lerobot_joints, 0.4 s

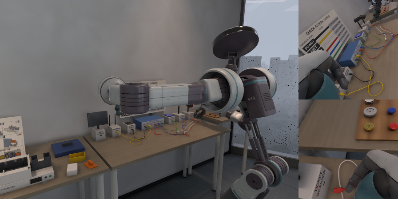R joints 45 37 -5 92 24 -84 115, 806 -501 870, 59 39 -71, -3 -86 -50, 10, tips 20 37 153, 24 80 155, 9 54 93. L joints 91 93 -70 107 -57 52 129, 595 493 1086, 14 -10 -98, -60 78 -17, 9, tips 24 -38 133, 26 -80 135, 9 -54 93. Torso joints 482. Base. Camera -558 1058 1425, 81 -56 -18, -57 -82 0
{"right_j1.pos": 45.0, "right_j2.pos": 37.0, "right_j3.pos": -4.9, "right_j4.pos": 91.6, "right_j5.pos": 24.3, "right_j6.pos": -84.4, "right_j7.pos": 115.4, "right_grip.pos": 8, "right_thumb_x.pos": 20.3, "right_thumb_y.pos": 36.8, "right_thumb_z.pos": 152.9, "right_index_x.pos": 23.8, "right_index_y.pos": 79.7, "right_index_z.pos": 155.2, "right_middle_x.pos": 8.8, "right_middle_y.pos": 54.0, "right_middle_z.pos": 93.0, "left_j1.pos": 91.2, "left_j2.pos": 92.8, "left_j3.pos": -69.6, "left_j4.pos": 106.7, "left_j5.pos": -57.3, "left_j6.pos": 52.2, "left_j7.pos": 129.5, "left_grip.pos": 8, "left_thumb_x.pos": 24.3, "left_thumb_y.pos": -37.6, "left_thumb_z.pos": 133.3, "left_index_x.pos": 26.2, "left_index_y.pos": -79.6, "left_index_z.pos": 135.2, "left_middle_x.pos": 8.8, "left_middle_y.pos": -54.4, "left_middle_z.pos": 92.8, "t1.pos": 482.3, "forward.pos": 0.0, "left.pos": 0.0, "turn_left.pos": 0.0}

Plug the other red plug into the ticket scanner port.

{"right_j1.pos": 42.0, "right_j2.pos": 41.1, "right_j3.pos": -14.5, "right_j4.pos": 97.6, "right_j5.pos": 8.3, "right_j6.pos": -80.3, "right_j7.pos": 113.0, "right_grip.pos": 8, "right_thumb_x.pos": 21.1, "right_thumb_y.pos": 37.5, "right_thumb_z.pos": 153.7, "right_index_x.pos": 23.9, "right_index_y.pos": 79.6, "right_index_z.pos": 155.2, "right_middle_x.pos": 8.8, "right_middle_y.pos": 54.0, "right_middle_z.pos": 93.1, "left_j1.pos": 91.2, "left_j2.pos": 92.8, "left_j3.pos": -69.6, "left_j4.pos": 106.6, "left_j5.pos": -57.3, "left_j6.pos": 52.2, "left_j7.pos": 129.5, "left_grip.pos": 8, "left_thumb_x.pos": 24.4, "left_thumb_y.pos": -37.0, "left_thumb_z.pos": 133.5, "left_index_x.pos": 25.7, "left_index_y.pos": -80.0, "left_index_z.pos": 135.0, "left_middle_x.pos": 8.8, "left_middle_y.pos": -54.4, "left_middle_z.pos": 92.9, "t1.pos": 482.4, "forward.pos": 0.0, "left.pos": 0.0, "turn_left.pos": 0.0}
